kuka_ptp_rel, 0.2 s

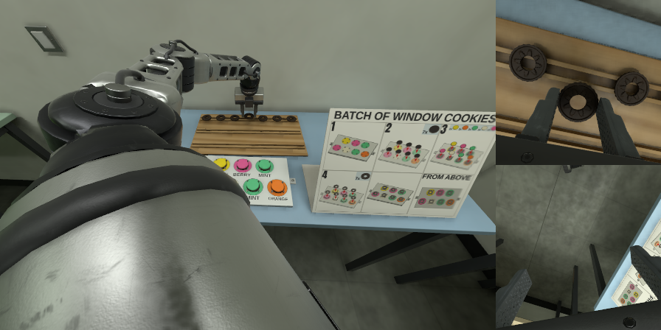R joints 111 42 -66 115 -56 115 -95, 305 -153 400, 0 0 -100, 0 100 0, 110. L joints 70 69 -86 55 -95 65 44, 448 621 57, 10 17 -98, 84 -55 0, 42. Torso joints 481. Base. Head 57 50. Camera 82 65 500, 35 54 -77, 84 -54 0

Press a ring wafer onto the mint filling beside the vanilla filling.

L: PTP_REL {A1 -0.16, A2 7.00, A3 -0.52, A4 17.04, A5 -3.86, A6 0.81, A7 10.97}
L: GRIP(38.5)
